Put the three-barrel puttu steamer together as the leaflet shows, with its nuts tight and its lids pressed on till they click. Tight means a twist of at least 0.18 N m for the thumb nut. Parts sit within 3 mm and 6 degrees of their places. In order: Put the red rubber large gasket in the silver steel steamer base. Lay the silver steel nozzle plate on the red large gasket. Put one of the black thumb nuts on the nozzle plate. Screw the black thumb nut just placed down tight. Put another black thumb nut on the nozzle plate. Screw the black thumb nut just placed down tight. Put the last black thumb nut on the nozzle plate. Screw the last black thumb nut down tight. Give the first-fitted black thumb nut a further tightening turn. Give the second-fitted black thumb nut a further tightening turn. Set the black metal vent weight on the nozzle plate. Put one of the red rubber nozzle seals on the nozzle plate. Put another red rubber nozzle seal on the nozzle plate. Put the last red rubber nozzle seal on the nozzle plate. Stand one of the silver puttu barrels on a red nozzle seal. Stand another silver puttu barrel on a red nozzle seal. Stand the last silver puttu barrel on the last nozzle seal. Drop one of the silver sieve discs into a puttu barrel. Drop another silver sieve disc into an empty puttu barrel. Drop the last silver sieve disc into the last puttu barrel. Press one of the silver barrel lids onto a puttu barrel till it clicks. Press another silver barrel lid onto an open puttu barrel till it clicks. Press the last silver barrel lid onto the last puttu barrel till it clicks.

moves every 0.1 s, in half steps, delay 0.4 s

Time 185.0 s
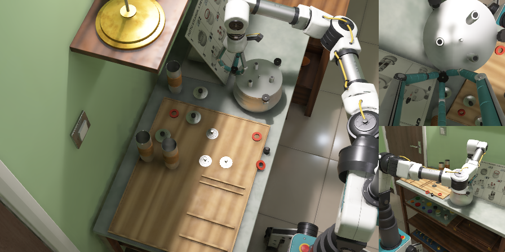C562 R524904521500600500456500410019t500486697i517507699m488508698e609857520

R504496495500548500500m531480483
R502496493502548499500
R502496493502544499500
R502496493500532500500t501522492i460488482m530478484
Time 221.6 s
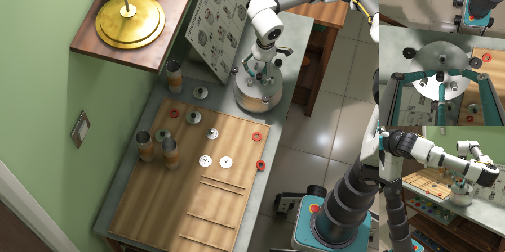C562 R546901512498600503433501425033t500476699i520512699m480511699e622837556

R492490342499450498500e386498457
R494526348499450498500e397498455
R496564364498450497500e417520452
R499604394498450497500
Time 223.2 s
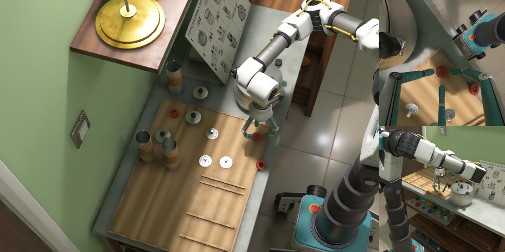C562 R544925467500600500506500400043t500472699i524514699m475514699e593852540

R500520497
R500528497
R500528500
R500522500
R502514499t500502500i498499500m502499500
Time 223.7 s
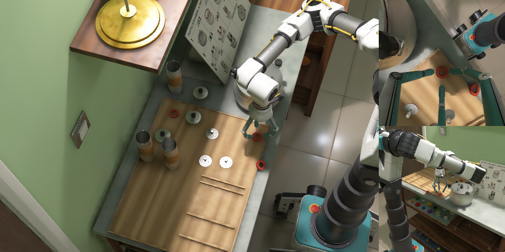C562 R544926467500600500506500400043t500472699i524514699m475514699e593852540

R502508496t500508500i493496500m507496500
R502504496t500512500i490495500m510494500
Rt500501500i499500500m501500500
R502502499t500505498i493496498m507496498
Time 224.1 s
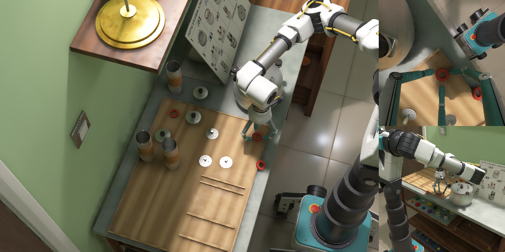C562 R543930467500600500506500400043t500472699i524514699m475514699e594854539

Rt500508498i490494497m509495497
Rt500509498
Ri490494498m508496498
Rt500507498i489493497m509494497
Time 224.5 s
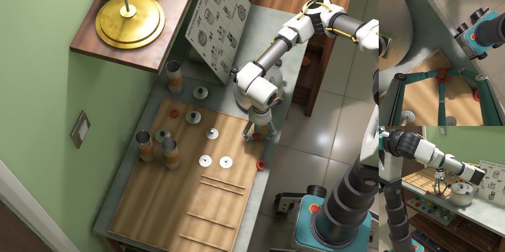C562 R543931467500600500506500400027t500480700i518511699m483510699e594854539

Rt500508498i488493497m511494497
Rt500510497i486492495m512493496
R502496499t500511497i485491495m514492495
R502488499t500512496i483490494m515491494
R502470499
R502448499t500508498i488493496m510494497
R500420503e489460516
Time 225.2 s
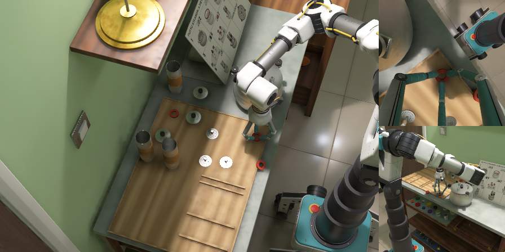C562 R544931467500600499506499400022t500483699i516510699m485509699e594854539

R497388512e489446523
R494368532
R491360559
R488374588502500499500t500509497i487491495m513493495
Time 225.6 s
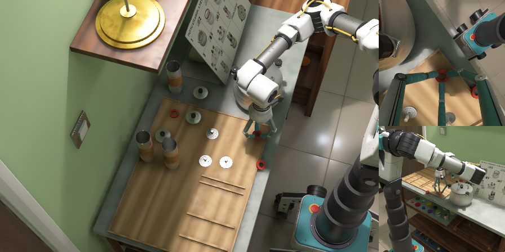C562 R544927467500600500506500400022t500483698i516510699m485509699e594853540

R482398617t500511497i485490495m514492495
R480428631t500512496i483489494m516491494
R480454637
R482476617
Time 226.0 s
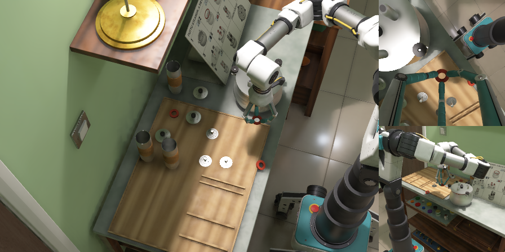C562 R542906473500600500506500400022t500483699i516510699m484509699e593844544

R487494590
R492506556
R496512528t500508498i489492496m511494496
R497510510
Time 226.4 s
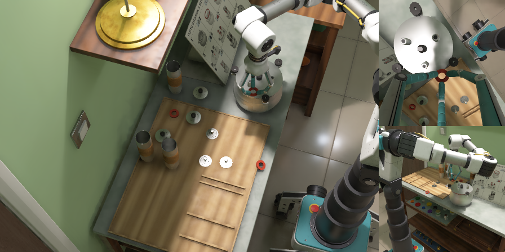C562 R539894498500600500506500400022t500483699i515510699m484509699e606832554

hold
hold
hold
hold
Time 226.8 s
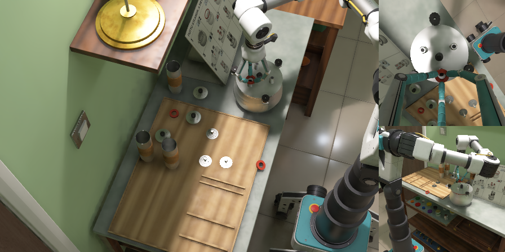C562 R538895505500600500506500400022t500483699i516510699m484509699e610831555

R503506498498500501500
R503516498497500500500
R503524498
R502528496
R499528496498500501500
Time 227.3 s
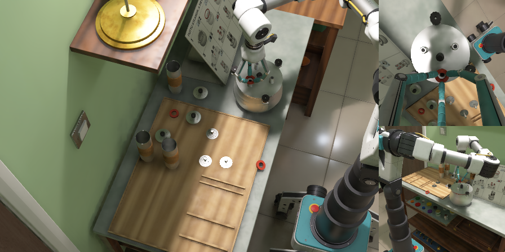C562 R537896506500600500506500400022t500483699i516510699m485509699e610831555

R500528497
R502520499
R502514499
hold
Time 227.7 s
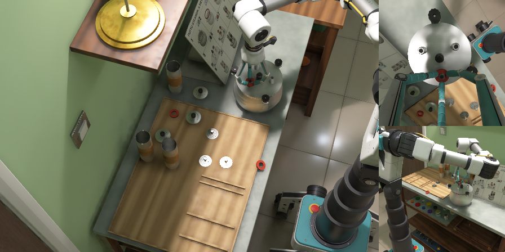C562 R538900505500600499506499400022t500483699i516509699m485509699e611833555

hold
hold
Rt500507498i490494496m510495497
R502498496t500501499i497498498m503498498
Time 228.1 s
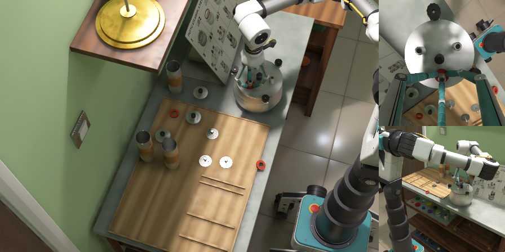C562 R537904505500600498506498400022t500483699i516509699m485509699e611834555

Rt500493500i504502500m495503500
Rt500491501i507504501m493504501
Rt500491501i508505501m492505501
Ri505502501
Rt500499500i501500500m499501500
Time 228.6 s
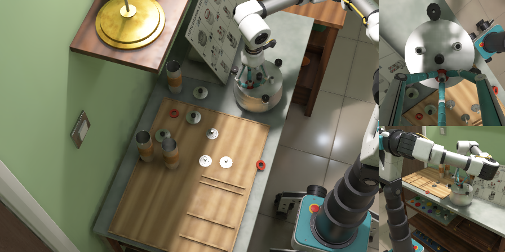C562 R537904505500600498506498400022t500483698i516509699m485509699e611834555

hold
R500488497
R500474497
R503454490501498502500
R506436478504496505500
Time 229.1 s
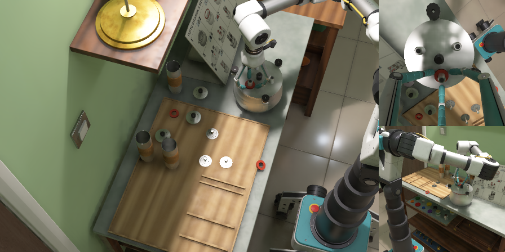C562 R538904505500600498506498400040t500473699i523513700m477513699e612834555

R516440444504490509500t500499500i501501500m499500500
R528466397507486512500e472500493
R538502357507482517500e452520479
R543532339509480518500e435540463
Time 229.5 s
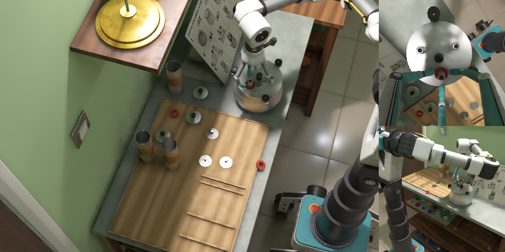C562 R538899505499600498506498400040t500474699i523513700m477513699e611833555

R543550333510478520500e422556448
R542560335510478520500e409566428
R540566336510478520500
R539570337511480519500
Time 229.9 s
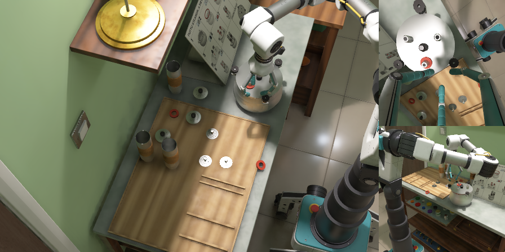C562 R541895489491600502514503401041t500473699i524514700m476513699e606833554

R536578347511480519500
R530586359511482519500
R522586389510484517500e454568405
R510578426507486512500
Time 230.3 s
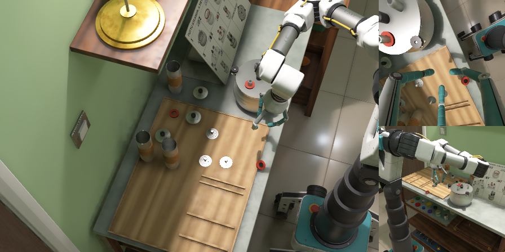C562 R547905462480598507526512404042t500473699i524514700m476513699e590843542

R500558460506490508500
R497538482504494505500
R498520494
R499508498
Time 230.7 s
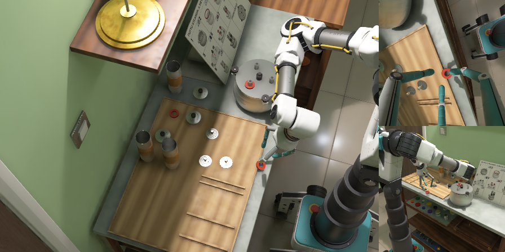C562 R550921439468594511534522409042t500473699i524514700m476513699e575860519

hold
hold
hold
R497508500503488498500
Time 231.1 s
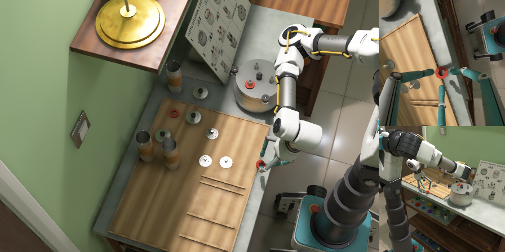C562 R549926437466593512536524410042t500473699i524514700m476513699e575862517

R493518500506480498500
R491526502506480498500
R490526500504486499500
R493520500
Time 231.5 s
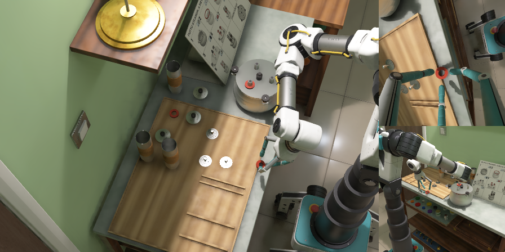C562 R549926437466593511536524410042t500473699i524514700m476513699e575862518

R496514498t500502500i497498500m502499500
R499508498t500508500i492496500m507496500
R499504498t500512500i490494500m510495500
R499502498t500504499i494497498m506497498
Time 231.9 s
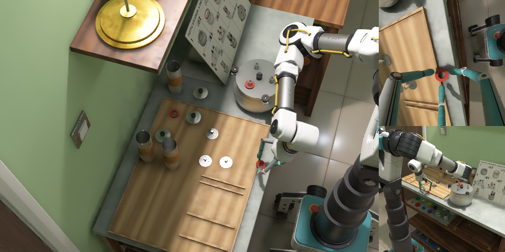C562 R548930438466593511546526415042t500473699i524514700m476513699e575861519

Rt500506498i492495497m509495497
Ri492495497
R500502497t500508498i490494497m509495498
Ri489494497
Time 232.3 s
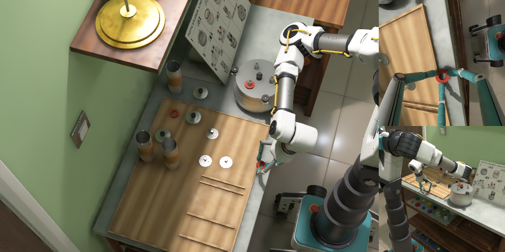C562 R547932438466593511546526415027t500480700i517510700m483510700e576861519

Rm509495498
Rt500508498i488493496m511494497
Rt500508498i486492495m512493496
R500498500t500508498i485492495m513493496
R500488500t500509498i484491494m515492495
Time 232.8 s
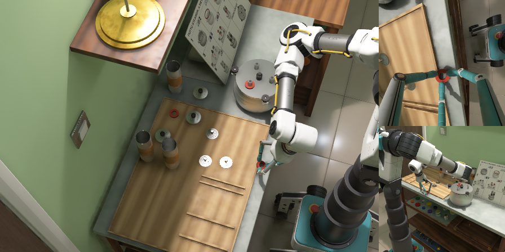C562 R547932438466593511546526415024t500482698i517510699m484509698e576861519

R498470501499502498500t500510497i482490493m516491494
R500448503496502495500t500508497i484492494m514493495e491474514
R501424519494504489500t500506498i487493495m511494496e495458531
R502400543493508483500e507440557
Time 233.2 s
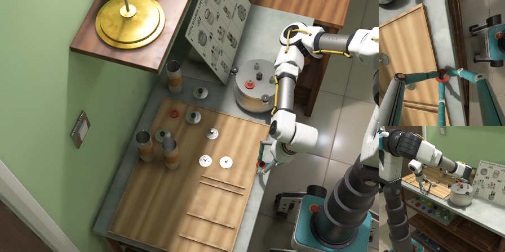C562 R547932438466593511546526415022t500484698i517509699m484508699e576861519

R504388576490510480500i487493496e534428587
R509390606489512478500t500508498i485492495m513494496e562420611
R512402628488512477500t500510497i484491494m515493495e592418621
R512414640489512476500t500511497i482490493m517492494e613418623
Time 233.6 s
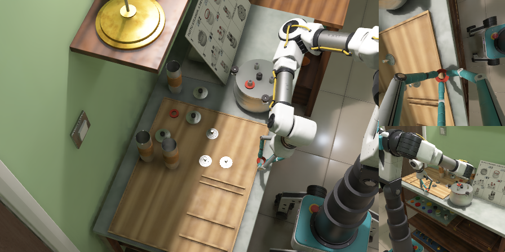C562 R547921441471595509545522414022t500483698i517509699m484508699e575856523

R514426646488512474500e629420611
R513434649489512476500
R513440652489512476500t500509497i485492494m514493495
R513444655489512476500t500507498i487493495m511495496
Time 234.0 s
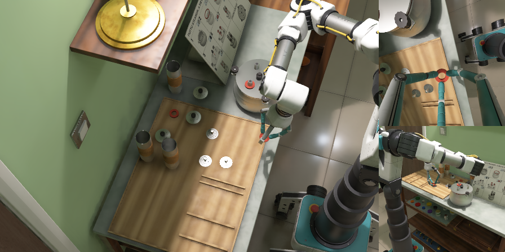C562 R550904460484599504541510410022t500483698i517509699m484508699e588842541

R515456651491512474500
R517472644492512476500i487493496
R517496617495510479500i486493495m512494496
R514516579496508485500i487493495
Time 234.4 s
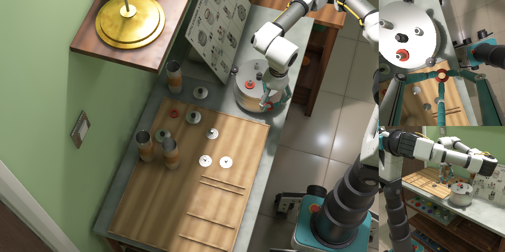C562 R552895482496600498537500407022t500483698i517509699m484508699e604833553

R509526543498504491500
R507524517501502494500
R504516505
R503506498
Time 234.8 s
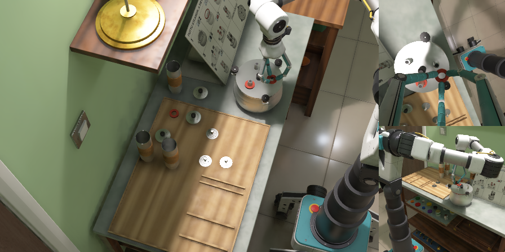C562 R556892505509599493530490405022t500483698i517509699m484508699e621826559

hold
hold
hold
hold
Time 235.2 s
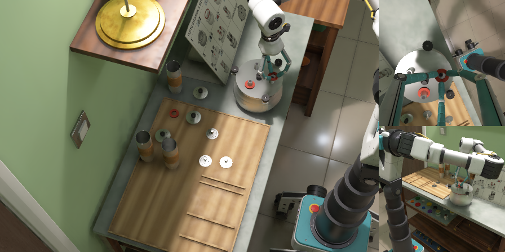C562 R557896509512599492528489405022t500483698i517509699m484508699e624826560

R500498497503500508500
R501498494505500514500
R502502496505500514500
R502506496
R500516497502500503500
R500524497
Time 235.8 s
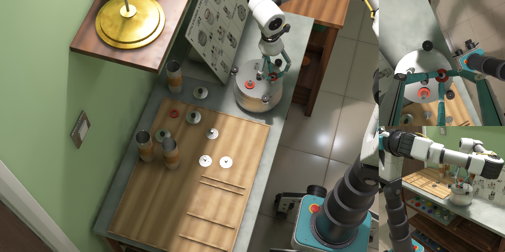C562 R557896509512599493528490405022t500483698i517509699m484508699e624826560

R500530497
R503532498
R503526498
R503518498
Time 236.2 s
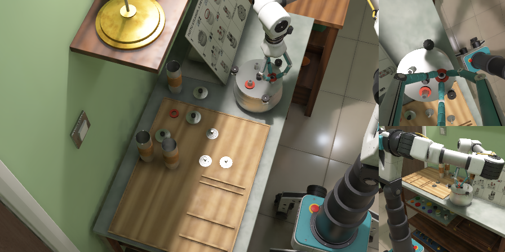C562 R557897509506600495529493404022t500483698i517509699m484508699e627825560

R500508497
hold
R500500497
Rt500508498i485493495m513493496
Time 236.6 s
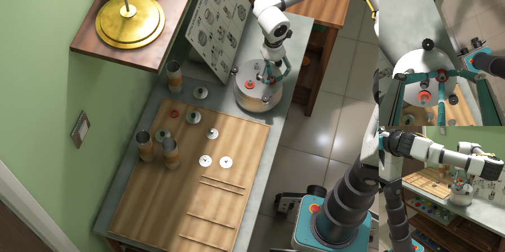C562 R557902509506600495529494404022t500483698i516509699m484508699e627827560

Rt500510497i484492494m515492495
Rt500511497i482490494m517491494
Rt500509497i484492494m514493495
R500498497t500502499i493497497m506497498
Rt500493501i502502499m496503500
